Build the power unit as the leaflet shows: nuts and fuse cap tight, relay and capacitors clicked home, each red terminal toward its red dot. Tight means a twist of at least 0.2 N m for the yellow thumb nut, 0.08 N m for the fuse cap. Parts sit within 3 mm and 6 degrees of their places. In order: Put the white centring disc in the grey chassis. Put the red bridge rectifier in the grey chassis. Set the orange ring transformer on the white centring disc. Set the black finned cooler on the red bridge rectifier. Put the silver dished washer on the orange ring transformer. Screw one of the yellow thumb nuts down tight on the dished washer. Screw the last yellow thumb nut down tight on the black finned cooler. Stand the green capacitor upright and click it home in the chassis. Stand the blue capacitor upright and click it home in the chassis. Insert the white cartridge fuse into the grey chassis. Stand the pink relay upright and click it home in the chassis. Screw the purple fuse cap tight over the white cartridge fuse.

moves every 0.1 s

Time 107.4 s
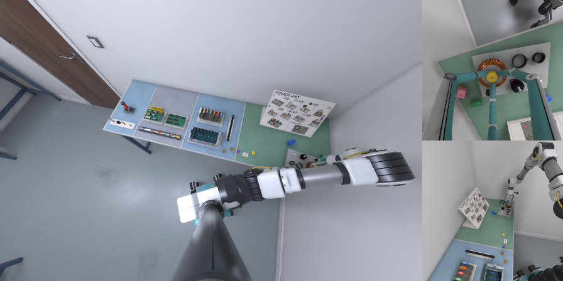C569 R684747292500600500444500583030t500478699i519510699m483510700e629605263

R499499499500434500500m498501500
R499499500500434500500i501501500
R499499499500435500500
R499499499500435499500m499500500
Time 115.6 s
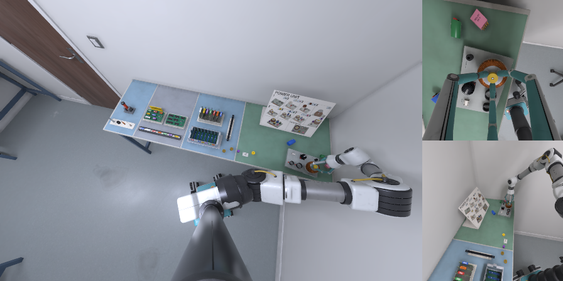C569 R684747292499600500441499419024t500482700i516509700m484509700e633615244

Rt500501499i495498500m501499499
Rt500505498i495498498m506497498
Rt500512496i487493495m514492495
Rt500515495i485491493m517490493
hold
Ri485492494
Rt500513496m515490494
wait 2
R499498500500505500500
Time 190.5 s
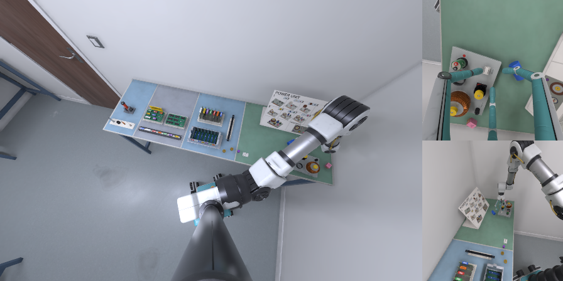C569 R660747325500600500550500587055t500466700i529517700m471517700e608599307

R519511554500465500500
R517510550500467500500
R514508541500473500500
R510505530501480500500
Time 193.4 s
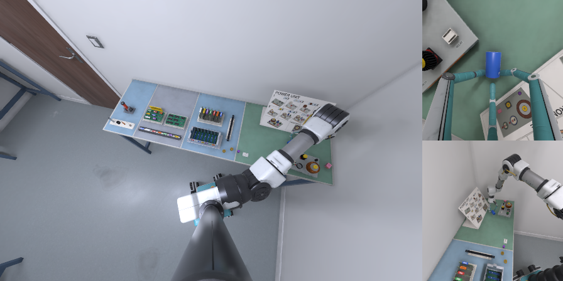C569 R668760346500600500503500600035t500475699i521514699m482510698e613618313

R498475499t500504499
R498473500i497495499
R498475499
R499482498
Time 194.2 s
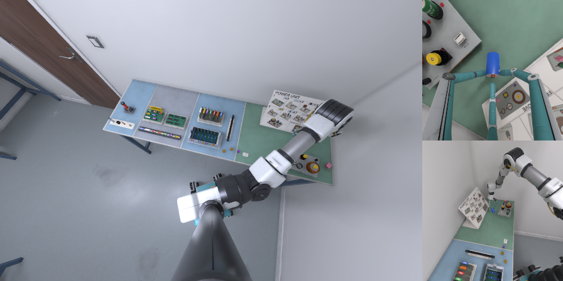C569 R668750346500600500503500600034t500475699i521514699m483510698e610611312

R499497489507500488500
R498497483511500482500
R497496479513500478500
R497498477513501476500
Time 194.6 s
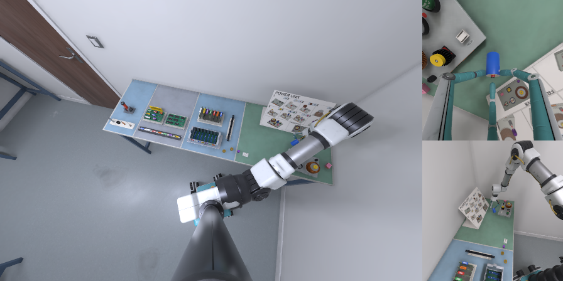C569 R669749342521597512501487599034t500475699i521514699m483510698e613602302

R497499478512501476500
R498500483510500480500
R498502489507500486500e526518463
R499504495504500492500e518517480
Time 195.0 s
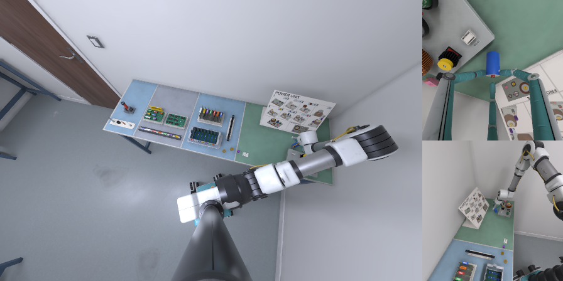C569 R670749338542588523497476597034t500475699i522514699m483510698e623602283

R499506497e511515492
R498505498e506511499
R495503496e504507500
R493500495e503504499
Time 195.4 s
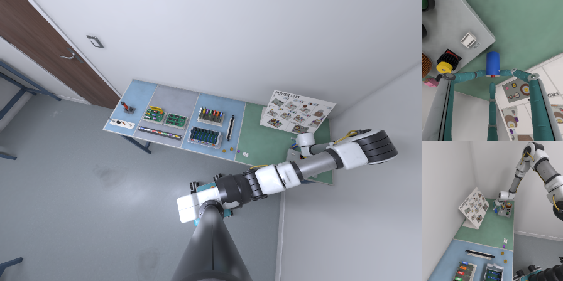C569 R669751337543587523497475597034t500476699i521514699m483510698e626605281

R490500494e502503499
R490501494e502504499
R489502494e503505499
R492502495e503505499
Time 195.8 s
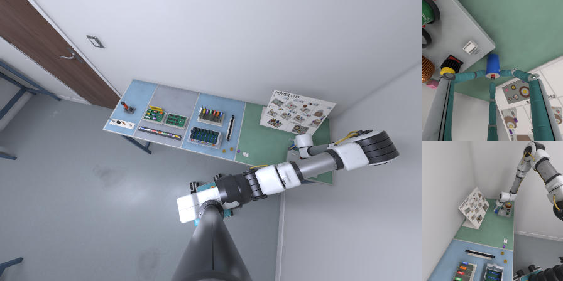C569 R667751336543587524497475597034t500476699i521514699m483510698e626605280

Re503505500
hold
R499500499
hold
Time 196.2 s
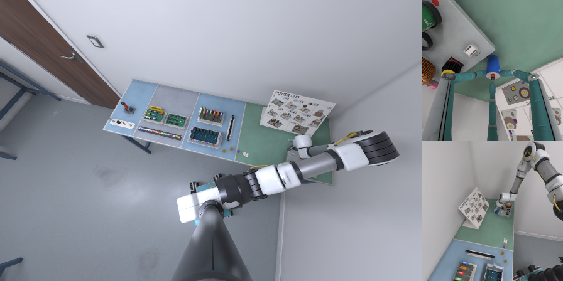C569 R666752335543587523497475597034t500476699i521514699m483510698e626605280

hold
Rt500501500i499497500
Rt500501500i500500501
Rt500499500i501500500m499501500
Rt500498500i501501500m498501500
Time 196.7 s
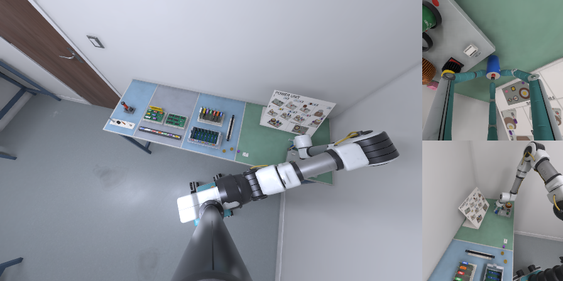C569 R666752335543587523497475597035t500475699i522515700m483510698e626605280

Rt500497500i502501499m497502500
Rt500497500i503501500m497502500
Rt500497500i503501500m494503500
Ri502500500m494503501
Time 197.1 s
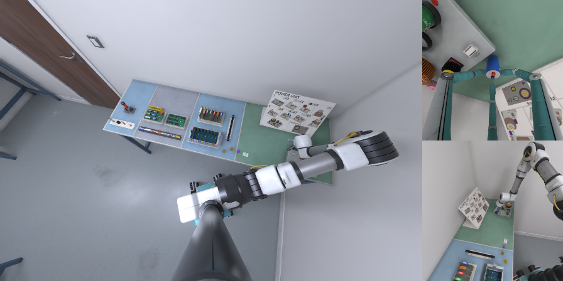C569 R666752335543587523497475597043t500471699i525516699m479512698e626605280

hold
Rt500499500i501499500
R499499499498500504500m499501500
R499499499495501511500
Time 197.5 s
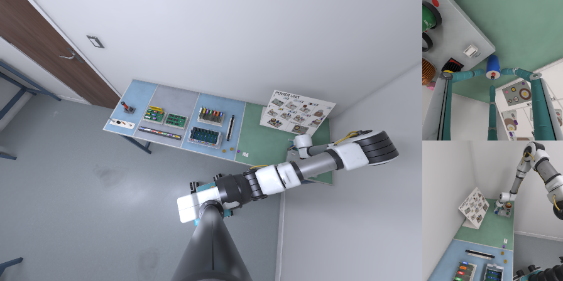C569 R665753335541588522498476597048t500470699i526515699m474515699e626605280

R500499499491502517500
R500499501489503521500
R499499503489503523500
R498500504490503523500e473514562
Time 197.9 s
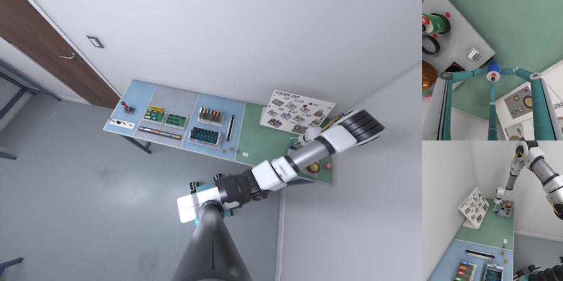C569 R665753334519598510505489599048t500470699i526515699m474515699e617601295

R497500502490503522500e484524548
R498500499491502517500t500505500i496497500m504498500
R498499497494501511500
Rt500505500i496498500m504498500
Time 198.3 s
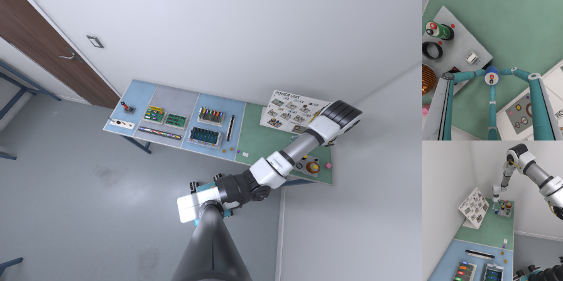C569 R663754334501600500509500600040t500474699i523513699m477513699e612606308

Rt500505500i496498500m504498500
Rt500505500i496498500m504498500
Rt500505500i496498500m504498500
Rt500499500i500499500m499500500
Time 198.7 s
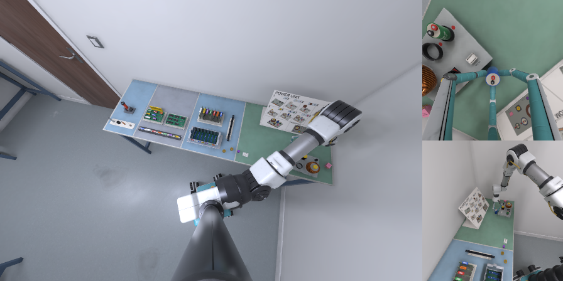C569 R662754334500600500509500600033t500478700i520512700m480512700e612607308

Rt500509497i489493496m511493496
Rt500520493i476486490m524486490
Rt500528489i466481484m534480484
Ri467481485m533480485
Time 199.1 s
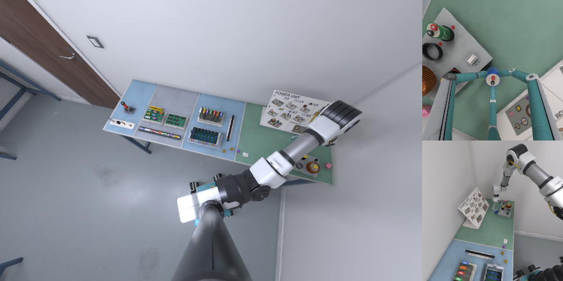C569 R662754334500600500509500600029t500481698i518511699m482512698e612607308

Rt500525491
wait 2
R499489498
R499478496500502500500
R499467488501506499500
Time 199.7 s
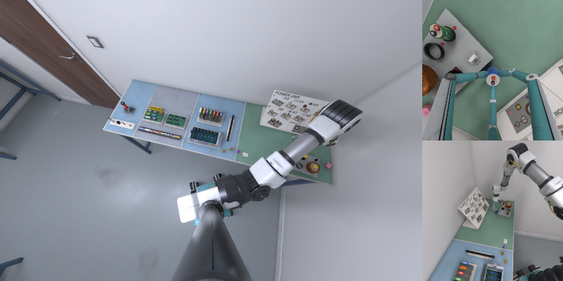C569 R662752334500600500509500600028t500481698i518511699m482512699e610605308

R499464478501511499500
R500469466501516499500
R500478456501522500500
R500486447501526500500
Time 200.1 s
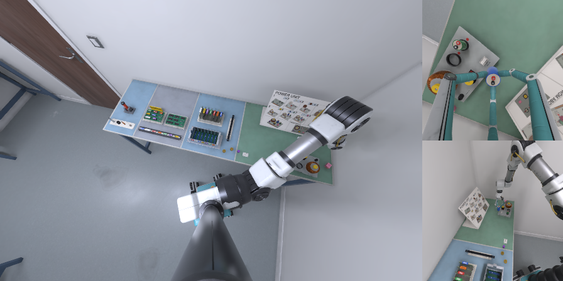C569 R663741324501600501526498597028t500481698i518511699m482512699e607595303

R501489442501529500500
R501491441501529500500i467481485m532478485
R500492444501528499500
R500497452501524499500
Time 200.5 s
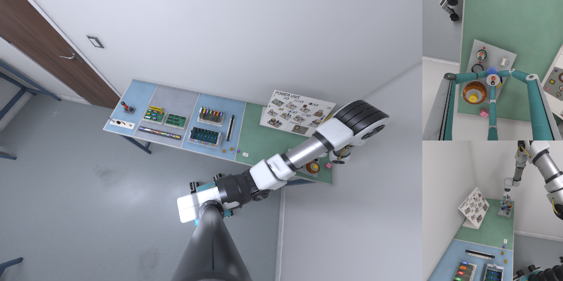C569 R663739305502600503557497582028t500481698i517511699m481511699e608590295

R499503461500520499500
R499511474500513500500
R499515486500507500500
R500512494500503500500
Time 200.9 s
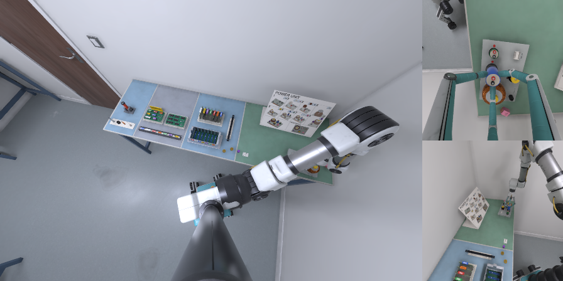C569 R663741295503600503571496570028t500481698i517511699m481511699e611590290

hold
R499501499
hold
hold
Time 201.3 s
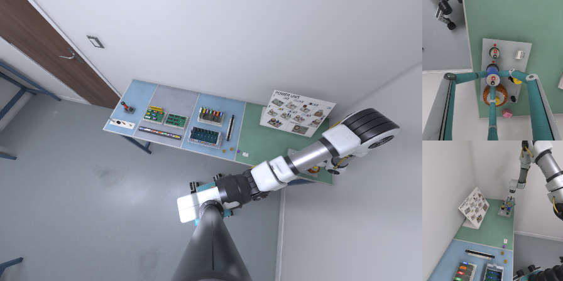C569 R663743295503600503572496569028t500481698i517511699m481511699e612591290

hold
R499500500500499500500
R498502500500498500500
R498504500
R498505500
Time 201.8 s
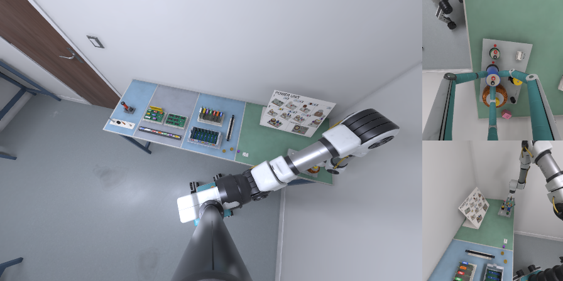C569 R663744295502600503571497570028t500481698i517511699m481511699e613591289

R499505499500499499500t500524492m534479484
R499505499
R499505499
R499506499500500500500
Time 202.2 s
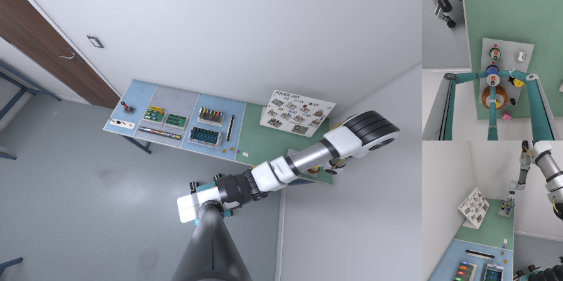C569 R663746295503600502570496571028t500481698i517511698m482512698e614592289

R499507499
R499508499
R498508499
R498509499
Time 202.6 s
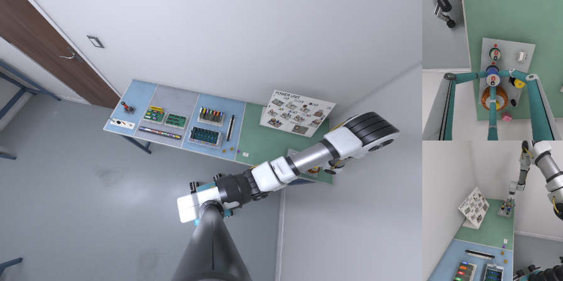C569 R664748295503600502570496571028t500481698i517511698m482511698e616594289

R499511499m532479485
R499512499
R498511499
R498513499t500525491i468481486m533480486
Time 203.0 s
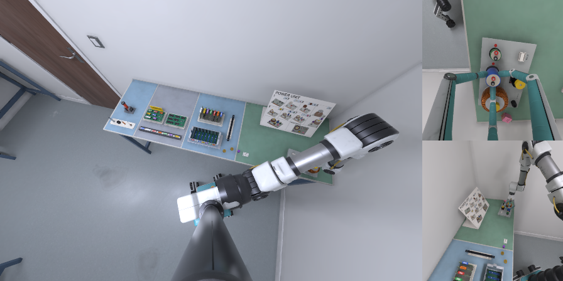C569 R665749296504600503570496571028t500481698i517511698m482512698e618595289

R499515499
R499516499
R500500500
hold
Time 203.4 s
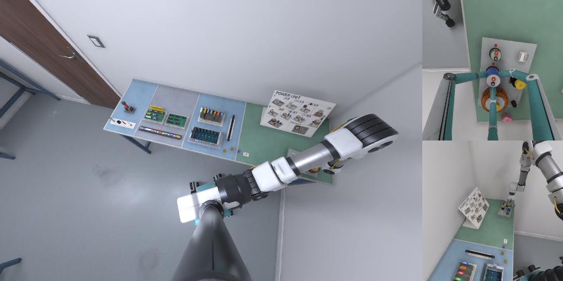C569 R666749296504600503570495571028t500481697i517511698m482512698e619596289

hold
hold
hold
hold
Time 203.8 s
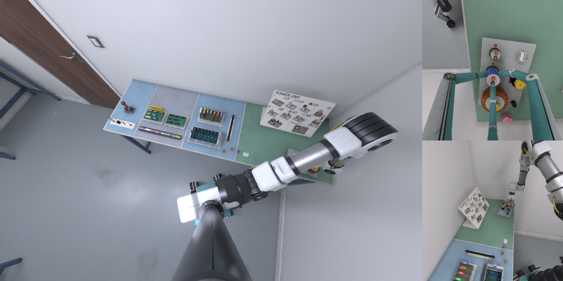C569 R665749296503600502570496571028t500481697i517511698m482512698e617595289

R498500499t500515496i480488493m520488493
R498499499t500503499i497498499m504498499
Rt500499500i501500500m499500500
Rt500499500i501500500m499500500
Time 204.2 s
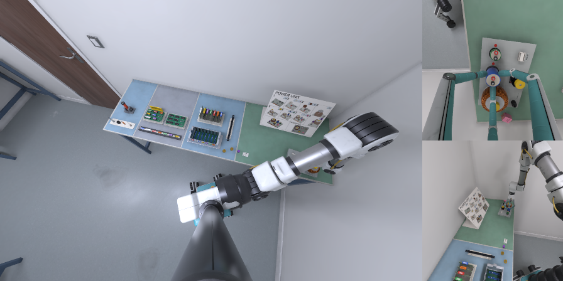C569 R664749295503600502570496571032t500479698i519512699m480513699e616594289

Rt500498500i501501500m499501500
Rt500498500i502501500m499501500
Rt500496500i503502500m497502500
Rt500498500
Rt500498500i503501500
R499496499t500498501i503501500m499500500
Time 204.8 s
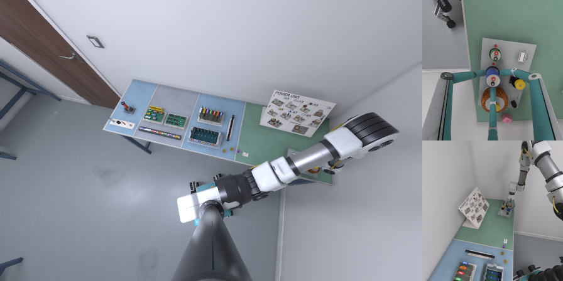C569 R663749295503600502570496571040t500475698i522514699m476515699e616594288

R498487499t500497501m499500500
R496476499500499500500t500497501
R486465502500497500500i501500501
R475461505500494500500t500501501i499499501m501499501
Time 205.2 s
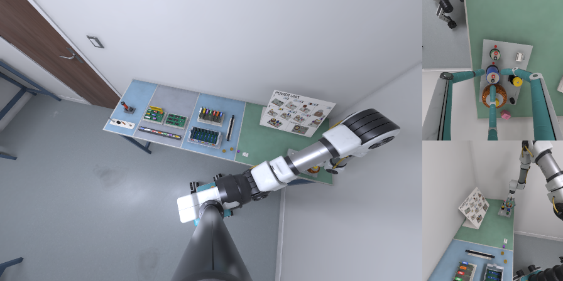C569 R662743295503600502570496572045t500472699i525515699m476515699e611590289

R460471509500491500500t500508500i494496500m506496500
R449486512499489500500t500512500i489494500m510494500
R441501514499487501500t500502499i496498499m503498499
R439508515499486501500t500510497i486492496m514492496
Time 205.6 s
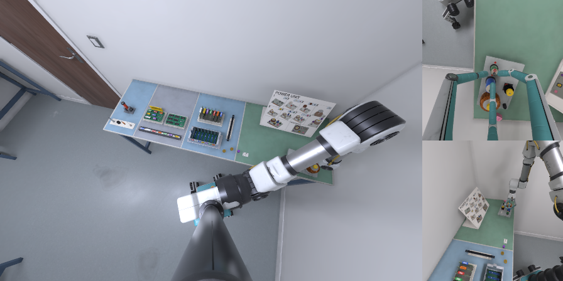C569 R647736299503600502561497580026t500481699i517510699m483510699e603580288

R437512515500485501500t500503500i497498500m502498500
R437512515500485501500t500502501m501499501
R437512514500485501500t500500501i498499500m502499500
R437512514499485501500t500512496i484491494m516491494
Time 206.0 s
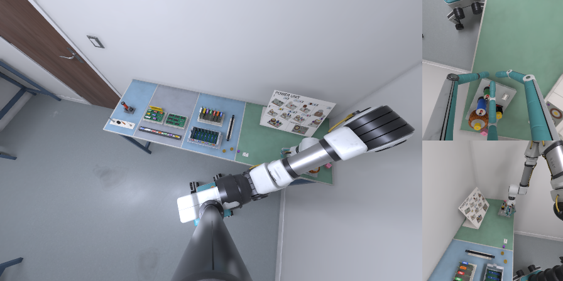C569 R626740305502600502545498589018t500484699i512507699m487507699e604579284

R436512515499485501500t500502499i497498499m503498499
R437512515499485500500t500496502i507504503m494504503e508514515
R437512515500485500500e501514528
R437512515500486501500m495503502e491515542
